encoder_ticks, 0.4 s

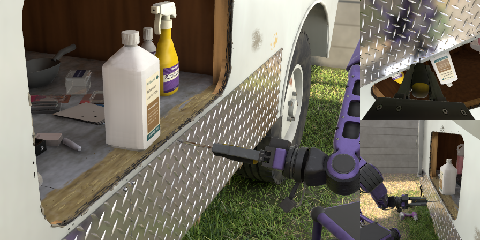R joints 7 103 34 119 -47 -90 -23, 362 352 -22, 71 70 0, -61 61 51, 28. Torso joints 57. Camera -585 794 461, 87 -32 -37, -35 -94 0
2132,3225,2438,3407,1512,1019,1782,28,57

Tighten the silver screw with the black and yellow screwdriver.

2194,3265,2475,3402,1474,1086,2281,0,56
